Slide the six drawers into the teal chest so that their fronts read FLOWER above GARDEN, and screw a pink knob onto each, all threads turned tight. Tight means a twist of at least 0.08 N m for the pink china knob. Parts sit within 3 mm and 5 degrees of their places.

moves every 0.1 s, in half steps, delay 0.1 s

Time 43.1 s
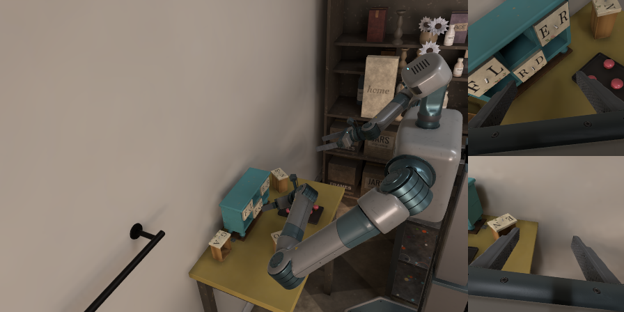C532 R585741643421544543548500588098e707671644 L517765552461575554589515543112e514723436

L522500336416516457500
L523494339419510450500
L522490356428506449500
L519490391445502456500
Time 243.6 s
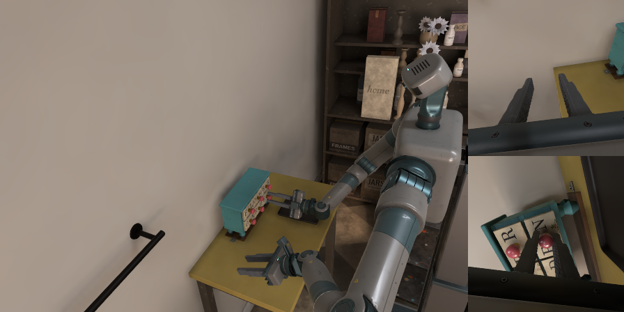C532 R511776588412500548477588458025e636751604 L481741456421543544549500587048e545672352

hold
R502498501498500499517
hold
hold
hold
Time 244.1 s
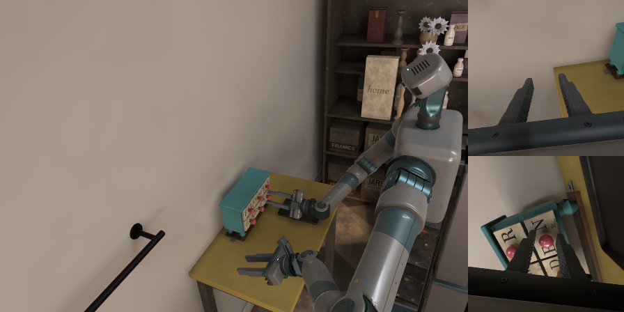C532 R511776588412500548477587457042e636751605 L481741456421543544549500587048e545672352

R510498497
R522498489
R541498480501500492500
R560494470505498476500
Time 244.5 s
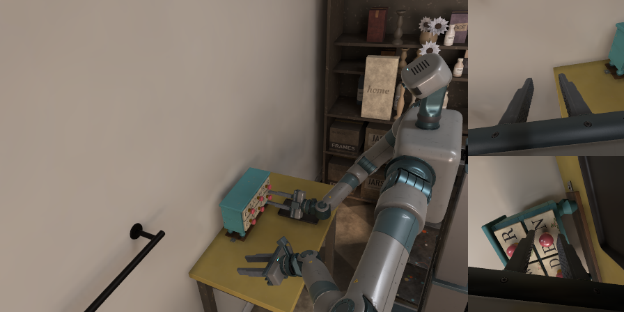C532 R513776587412501548478588457042e638751605 L481741456421543544549500587048e545672352

R568486472513496458500e529482535
R566476477524490441500e512464555
R560460486540486434500e494452562
R558440491557484439500e484448560
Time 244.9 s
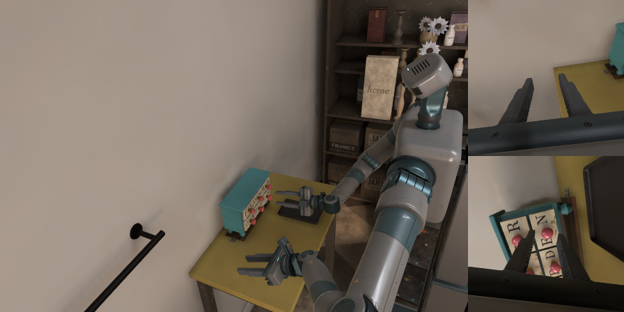C532 R523772583413520546504594467042e641747612 L481741456421543544549500587048e545672352

R557428493564484455500e486454550
R556424495563486474500e492466536
R549434496550490488500e499478523
R536452497534496497500e501488513
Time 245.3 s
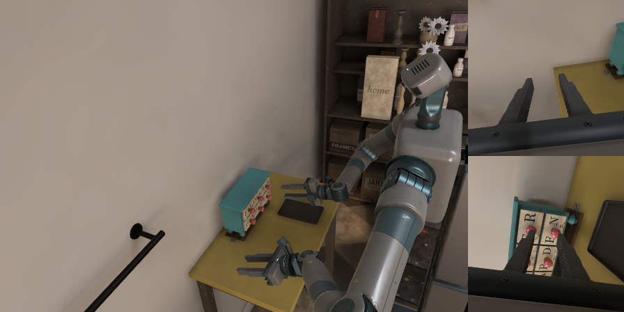C532 R532762581414523546526597500042e640741619 L481741456421543544549500587048e545672352

R522472498518498499500
hold
hold
hold
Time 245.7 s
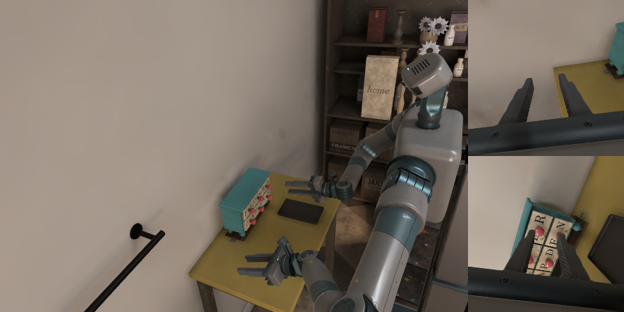C532 R534758581414520547527596508042e640740619 L481741456421543544549500587048e545671352

hold
hold
hold
hold
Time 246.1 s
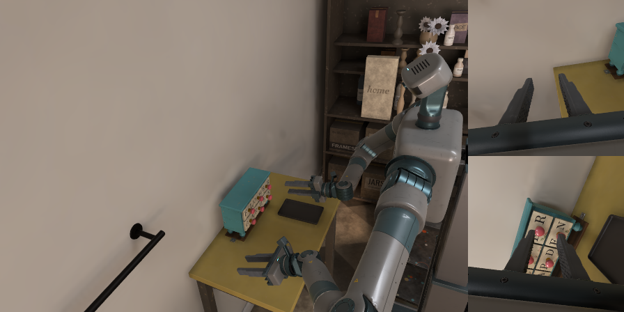C532 R534758581414520547526596508042e640740619 L481741456421543544549500587048e545671352

hold
hold
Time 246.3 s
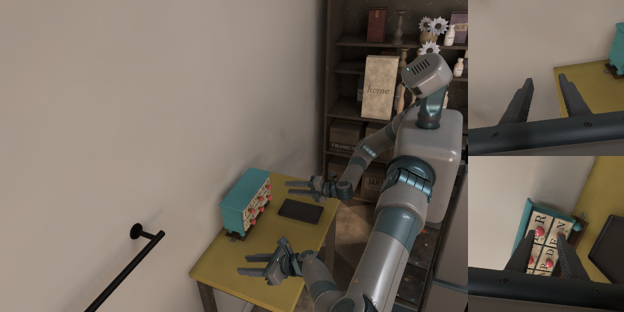C532 R534758581414520547526596508042e640740619 L481741456421543544549500587048e545671352

R504498502
done
